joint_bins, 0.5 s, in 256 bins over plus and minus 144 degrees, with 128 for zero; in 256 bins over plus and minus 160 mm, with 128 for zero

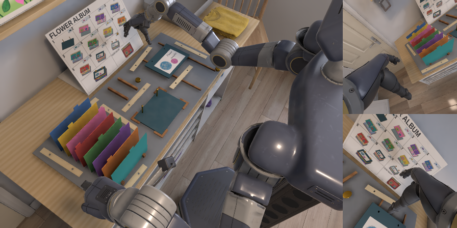R joints 5 64 -8 44 12 -69 -8, 737 -200 155, 2 -2 -100, 99 15 2, 96, tips 15 -12 123, 23 106 124, 6 106 125, -10 40 66, -21 39 60. L joints 98 71 -40 109 84 -105 -1, 328 454 317, 0 0 -100, -100 0 0, 96, tips 15 12 123, 23 -106 124, 6 -106 125, -10 -40 67, -21 -39 60. Torso joints 601. Base. Camera 161 547 941, 24 -51 -83, -85 -53 7

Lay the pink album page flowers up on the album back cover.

131 128 126 126 131 129 128 255 128 128 128 128 128 128 128 128 128 128 128 128 128 128 128 128 128 128 128 128 128 128 255 128 128 128 128 128 128 128 128 128 128 128 128 128 128 128 129 128 128 128
